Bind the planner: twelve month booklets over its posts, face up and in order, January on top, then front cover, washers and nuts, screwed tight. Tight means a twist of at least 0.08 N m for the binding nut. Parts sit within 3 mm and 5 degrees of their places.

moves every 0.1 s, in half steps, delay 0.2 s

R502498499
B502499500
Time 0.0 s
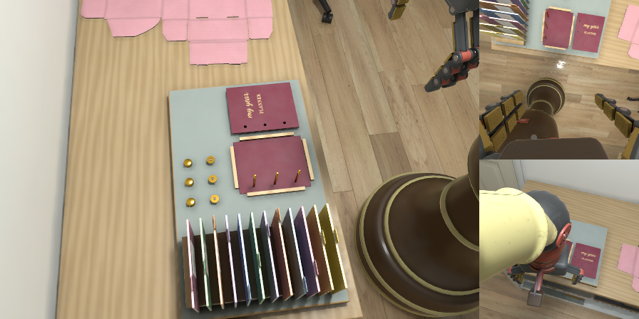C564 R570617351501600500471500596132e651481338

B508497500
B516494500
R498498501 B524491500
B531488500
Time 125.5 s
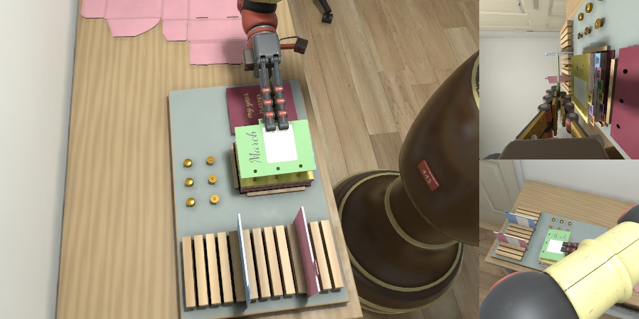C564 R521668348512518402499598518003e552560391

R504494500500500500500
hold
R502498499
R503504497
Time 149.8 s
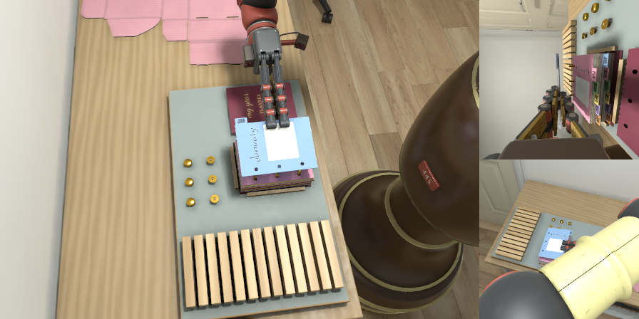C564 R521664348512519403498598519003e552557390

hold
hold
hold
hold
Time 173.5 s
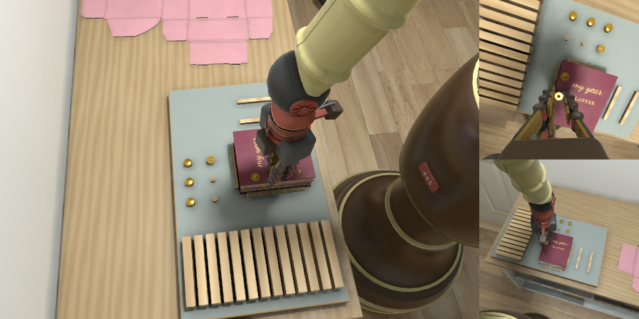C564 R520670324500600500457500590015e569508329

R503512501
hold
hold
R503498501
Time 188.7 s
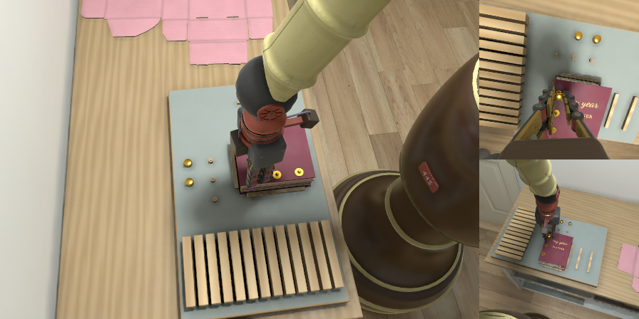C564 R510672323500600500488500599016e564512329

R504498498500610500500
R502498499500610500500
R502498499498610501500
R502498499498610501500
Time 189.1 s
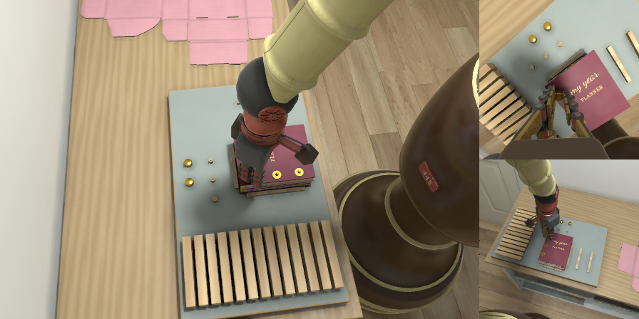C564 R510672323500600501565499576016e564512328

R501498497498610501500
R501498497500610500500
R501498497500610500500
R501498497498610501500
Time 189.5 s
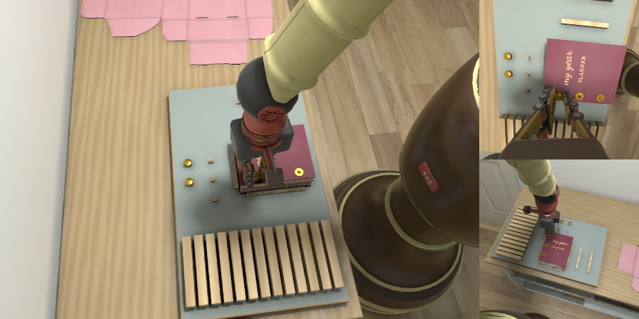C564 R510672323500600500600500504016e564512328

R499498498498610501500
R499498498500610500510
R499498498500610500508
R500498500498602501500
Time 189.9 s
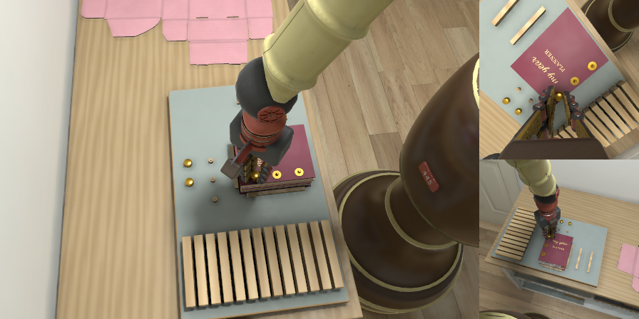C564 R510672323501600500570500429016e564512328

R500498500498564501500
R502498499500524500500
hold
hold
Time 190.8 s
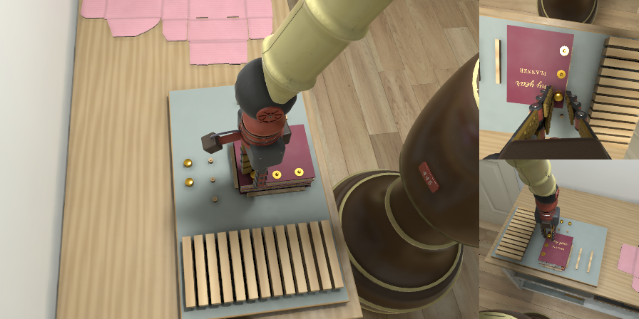C564 R510672323501600500532500405024e564512328

R502496499500388500500
R503496501500388500500
R503498501500388500500
R503496501500390500500
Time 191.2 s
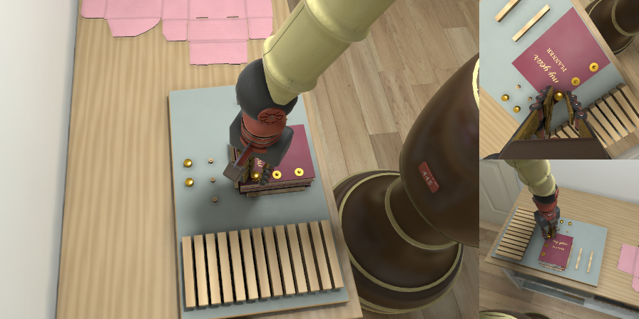C564 R510672323500600500595500469024e564512328

R501496502500390500500
R501496502500388500500
R501498502500388500500
R503498501500390500500
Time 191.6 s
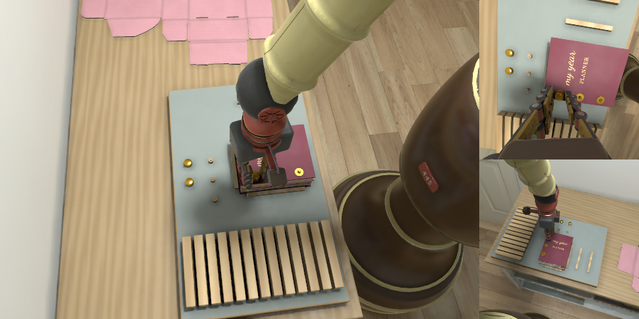C564 R510672323500600500592500540024e564512328

R503498501500390500500
R501496502500388500500
R501496502500388500500
R501496502500388500500
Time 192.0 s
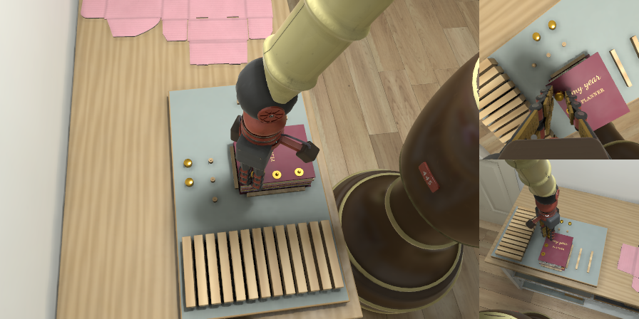C564 R510672323500600500522500598024e564512329

R502498499500390500500
R502498499500390500500
R502498499500388500500
R501496502501388502500
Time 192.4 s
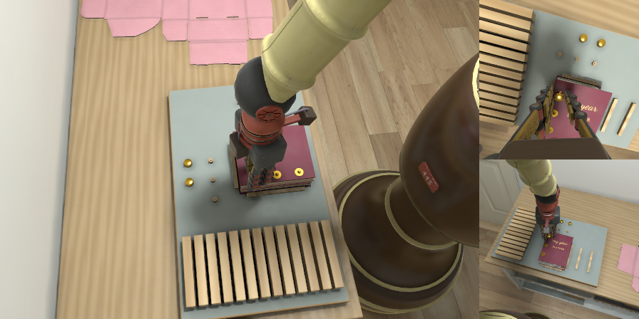C564 R510672323501600500443501582024e564513329

R503496501501388502500
R502496499500390500500
R502496499500390500500
R500498500500388500500
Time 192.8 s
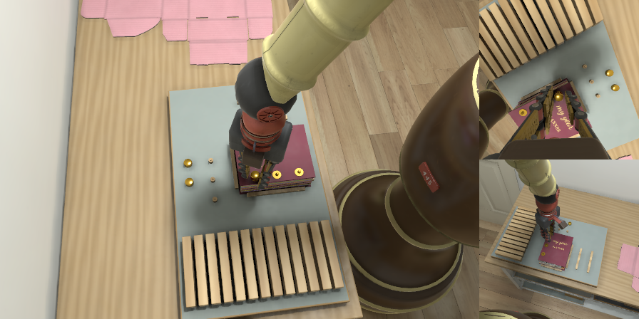C564 R510672323501600500401501512024e564512329

R502498499500388500500
R502496499500390500500
R503496501498390501487
R503496501498388501500
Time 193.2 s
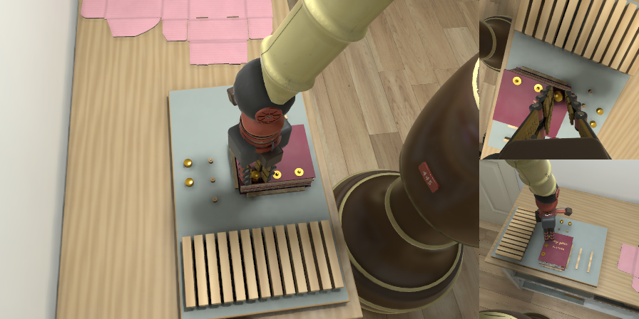C564 R510672323501600500425501434024e564513328

R503498501501396502500
R502496499501436502500
R502496499500476500500
hold
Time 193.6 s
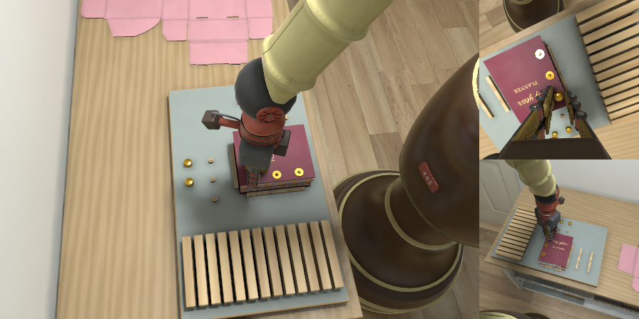C564 R510672323500600500484500401022e564513328

hold
hold
hold
R500498500500548500494
R500498500500594500500
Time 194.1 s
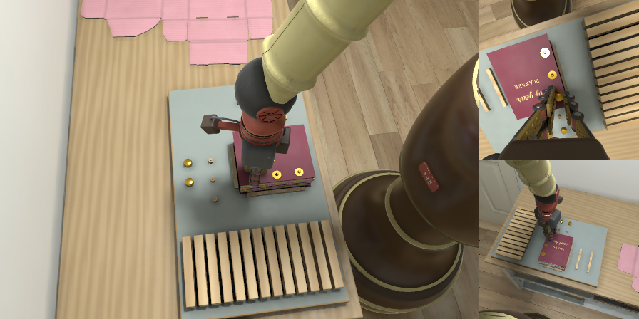C564 R510672323501600500486500401016e564513328

R500498500500612500500
R500498500500612500500
R500498500500612500500
R500498500500612500500
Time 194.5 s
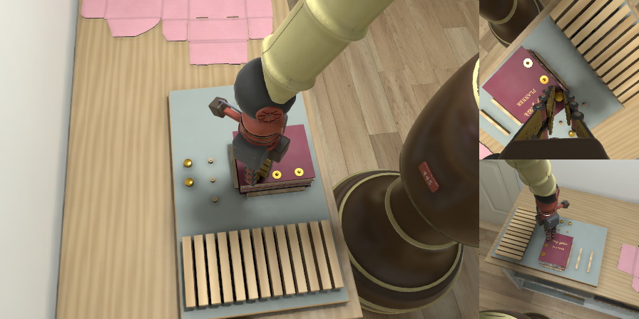C564 R510672323501600500429501430016e564513329

R500498500500612500500
R500498500500614500500
R500498500500614500500
R502498499500612500500
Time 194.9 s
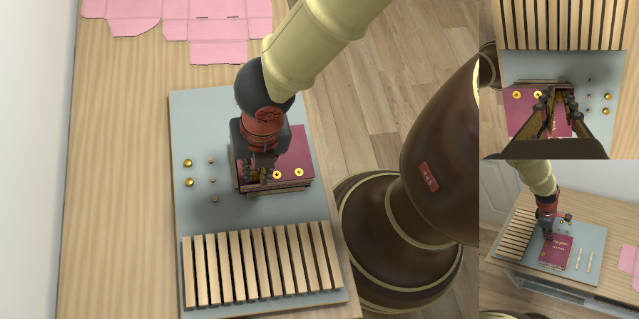C564 R510672323501600500400501505016e564513329

R502498499500612500500
R502498499500612500500
R502498499500612500500
R502498499500614500500
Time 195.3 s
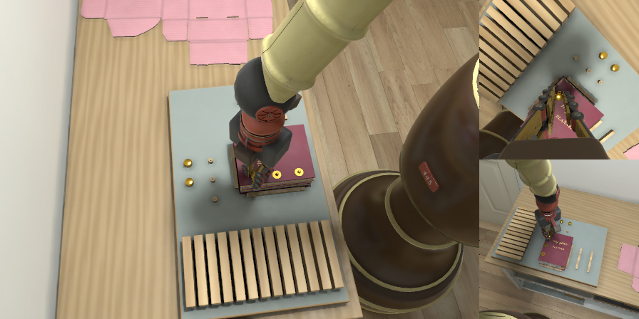C564 R510672323501600500429501571016e564513329

R502498499500614500500
R502498499500612500500
R502498499501612502500
R502498499501612502500
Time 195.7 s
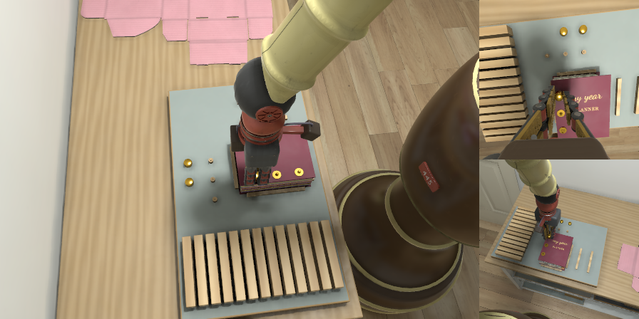C564 R510672323501600500515500599016e564513329

R502498499500612500500
R502498499498612501500
R502498499498612501500
R502498499500612500500
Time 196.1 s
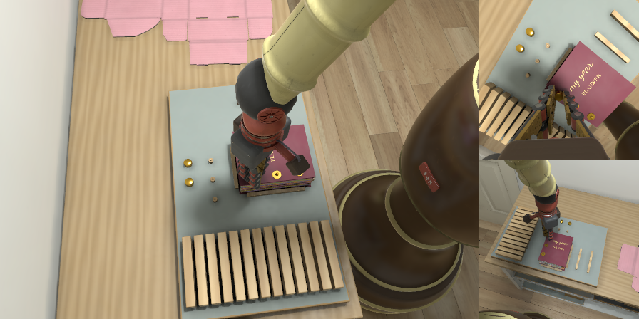C564 R510672323501600500584499555016e564513329

R502498499500612500500
R502498499500610500500
R502498499500610500500
R502498499500612500510
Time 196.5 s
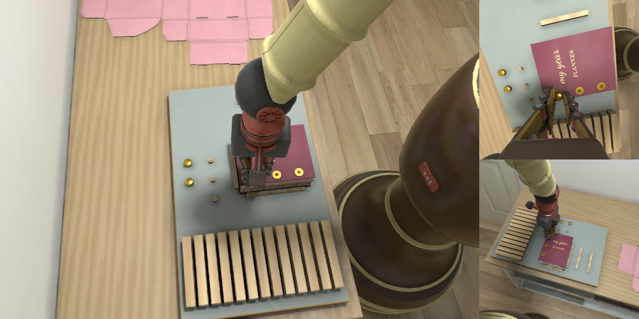C564 R510672323501600500597499474016e564513329

R502498499500612500508
R502496499500604500500
R502496499500564500500
R502498499500522500500
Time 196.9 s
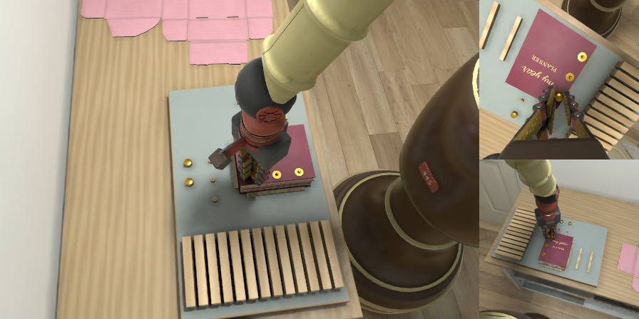C564 R510672323501600500546499411016e564513329

hold
hold
hold
hold
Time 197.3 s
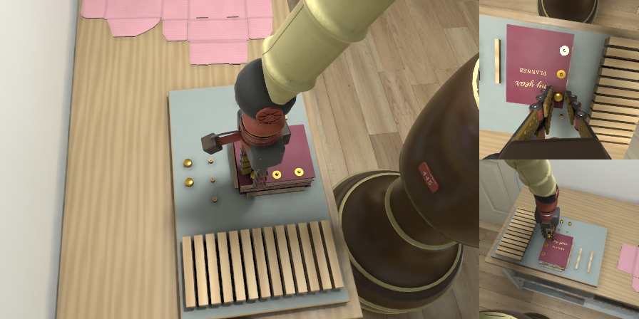C564 R510672323501600500529500404024e564513328

R501496502501454502500
R501496502501408502500
R503496501500390500500
R504498500500390500500
R503498501500390500500
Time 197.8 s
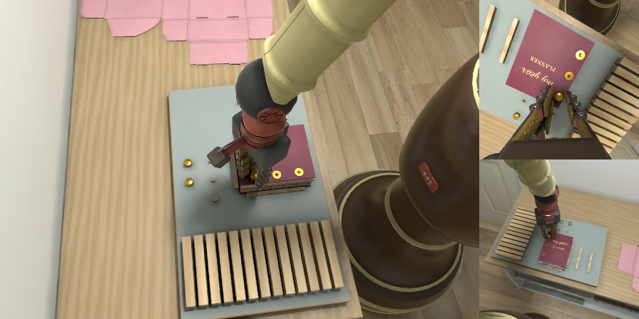C564 R510672323500600500574500433024e565513328

R503496501500388500500
R503496501500388500500
R503498501500388500500
R501498502500390500500
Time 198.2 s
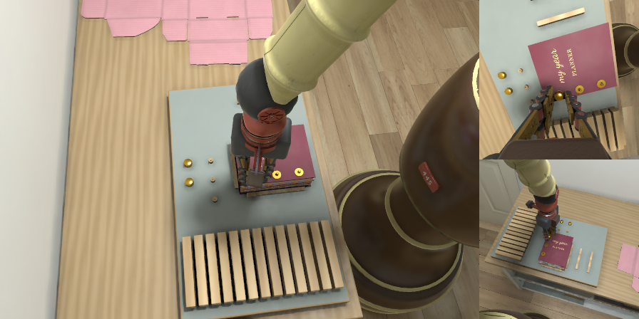C564 R510672323500600500599500510024e565513328

R501496502500390500500
R501496502500388500500
R501496502500388500500
R500498500500390500500
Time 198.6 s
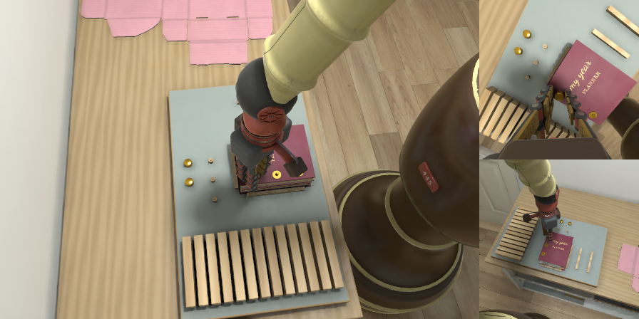C564 R510672323500600500559500581024e565513329

R500498500500390500500
R503498501500388500500
R503496501500388500500
R502496499500388500500
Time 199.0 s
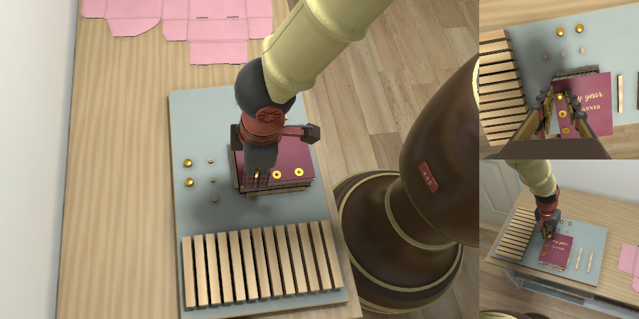C564 R510672323501600500491500600024e565513329

R500496500501388502500
R500498500501390502500
R502496499500390500500
R502496499500388500500
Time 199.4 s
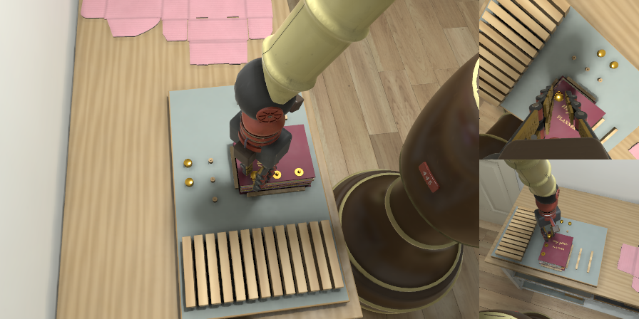C564 R510672323500600500414500551024e565513329

R501496502500388500500
R503498501500390500500
R502498499500390500500
R502498499500388500500
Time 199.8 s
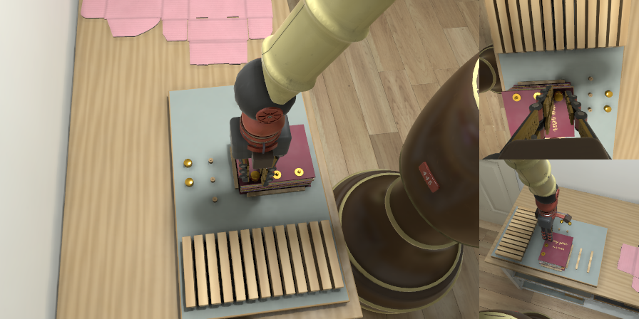C564 R510672323501600500405501470024e565513329

R502496499498388501487
R503496501498390501500
R503496501500398500500
R503496501500434500500
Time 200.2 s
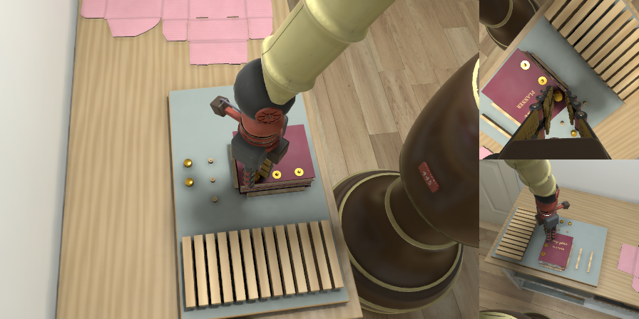C564 R510672323501600500449500414024e565513329

hold
hold
hold
hold
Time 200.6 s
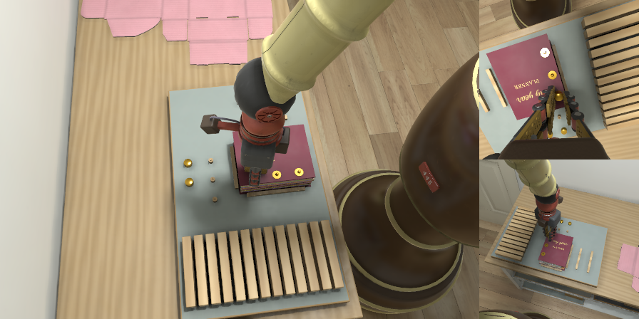C564 R510672323501600500486500401016e565513329

R502498499501500502493
R502498499501500502504
hold
hold
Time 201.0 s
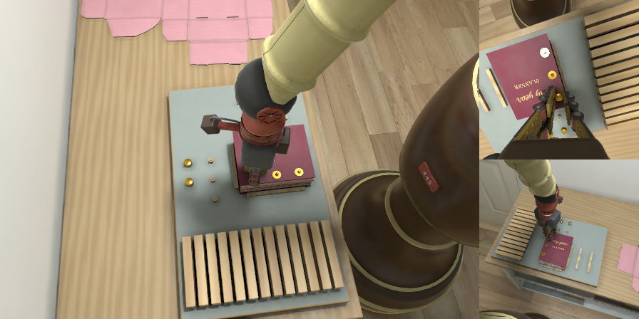C564 R510672323500600500486500401016e565513328

R502498499500546500500
R500498500500592500500
R500498500498610501500
R500498500498612501500
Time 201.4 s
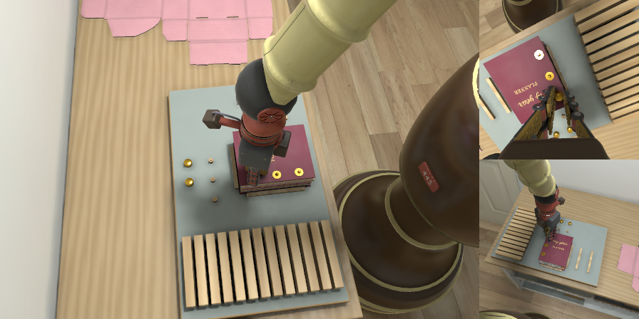C564 R510672323501600501454501411016e565513328

R500498500500612500500
R502498499500612500500
R502498499500612500500
R502498499498612501500
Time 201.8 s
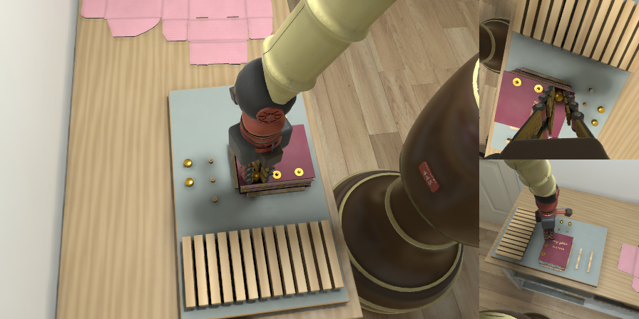C564 R510672323501600500403501474016e565513328

R502498499498612501500
R502498499500612500500
R502498499500612500500
R502498499498612501500
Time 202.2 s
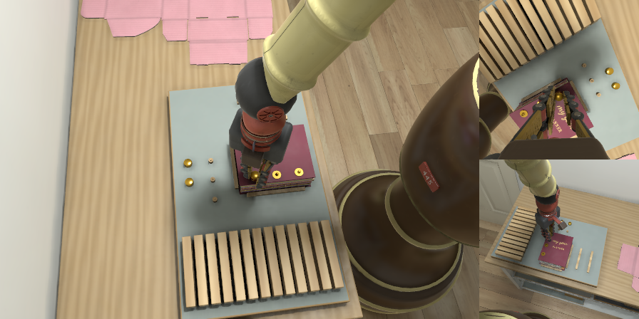C564 R510672323501600500416500554016e565513329

R502498499498612501500
R502498499500614500500
R502498499500612500500
R502498499498612501500
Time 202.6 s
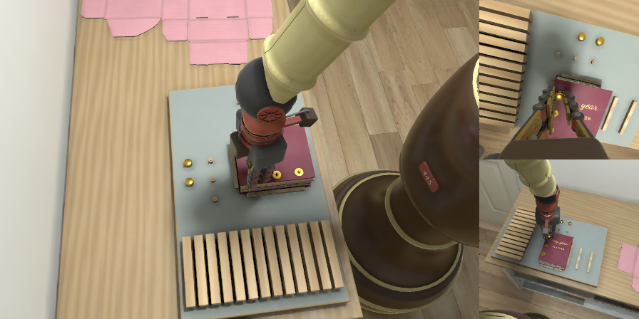C564 R510672323501600500484500599016e565513329

R502498499498612501500
R502498499500612500500
R502498499500612500500
R502498499500612500500
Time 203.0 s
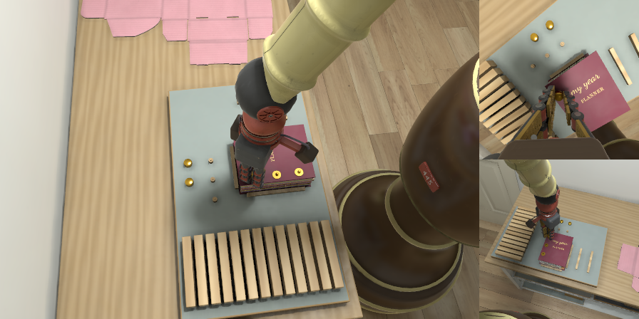C564 R510672323501600500554500584016e565513329

R502498499500612500500
R502498499500610500500
R502498499500610500500
R502498499500612500500
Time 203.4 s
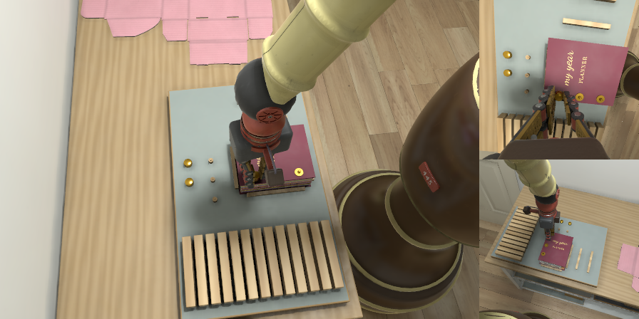C564 R510672323501600500600499506016e565513329

R502498499501612502500
R502498499501610502510
R502498499500610500507
R502496499498604501500
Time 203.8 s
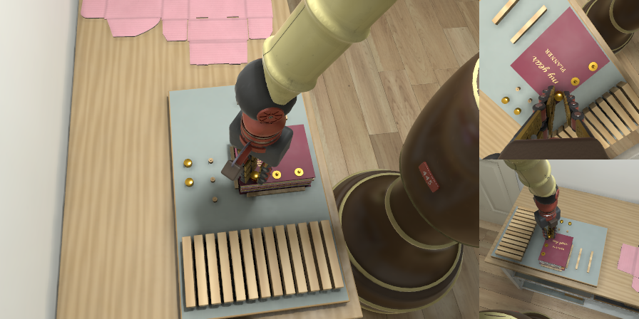C564 R510672323501600500572500430016e565513328

R502496499500566500500
hold
hold
hold
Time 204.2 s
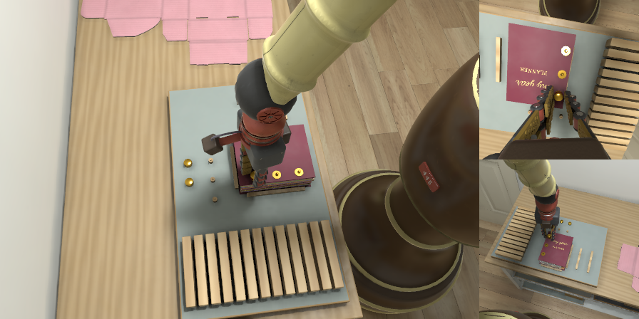C564 R510672323501600500530500404023e565513328

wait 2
R501498502498454501500
R501498502498408501500
R503498501500390500500
R503496501501388502500
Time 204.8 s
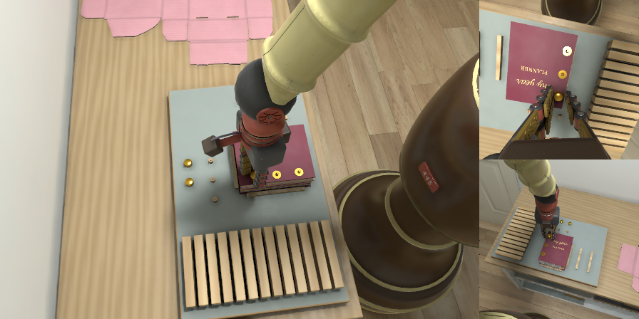C564 R510672323501600500551499414023e565513329

R503496501501388502500
R503496501500390500500
R503498501500390500500
R501498502500388500500
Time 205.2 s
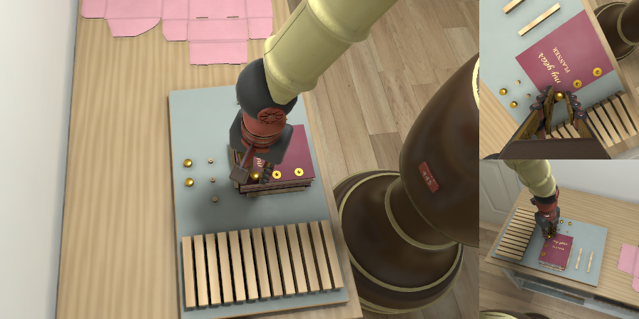C564 R510672323500600500598500480023e565513329

R501496502500388500500
R501496502500390500500
R503496501500390500500
R503498501500388500500
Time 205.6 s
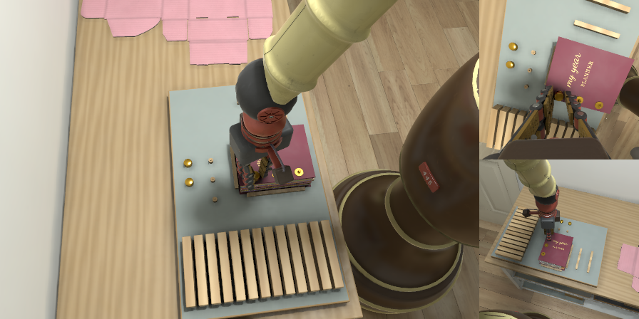C564 R510672323500600500580500559023e565513329

R500498500500388500500
R500496500500390500500
R500496500500390500500
R501496502500388500500
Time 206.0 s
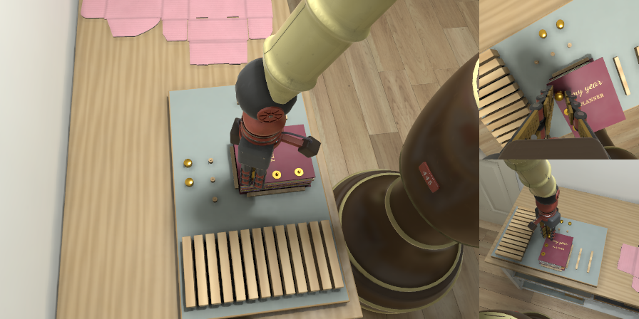C564 R510672323501600500510500600023e565514329

R503498501500388500500
R502498499500388500500
R502496499500388500500
R500496500498390501500
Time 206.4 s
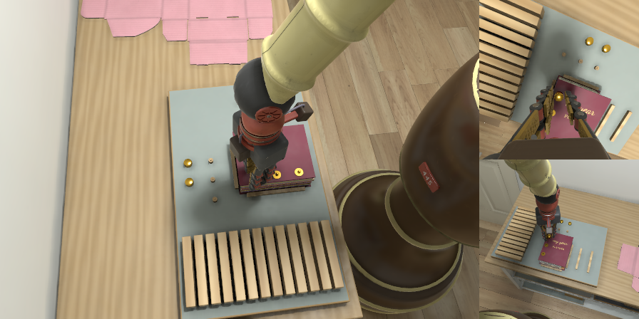C564 R510672323501600500433501574023e565514329

R500496500498390501500
R503498501501388502500
R503498501501388502500
R502496499500390500500
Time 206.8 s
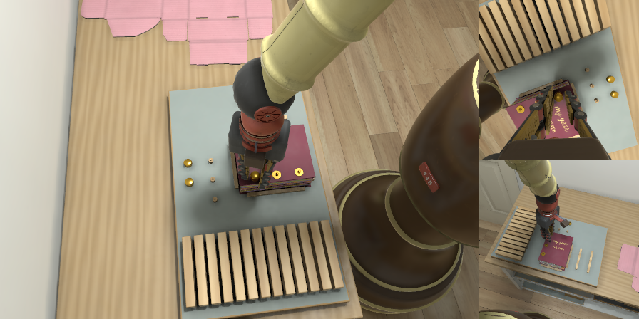C564 R509672323501600500400501500023e565514329

R502496499500390500500
R502496499500388500487
R503496501500388500500
R503496501498396501500
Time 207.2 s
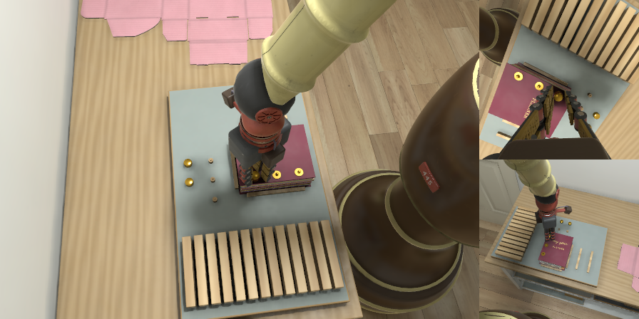C564 R510672323501600500426501433023e565514329

R503498501498436501500
R502498499500478500500
hold
hold
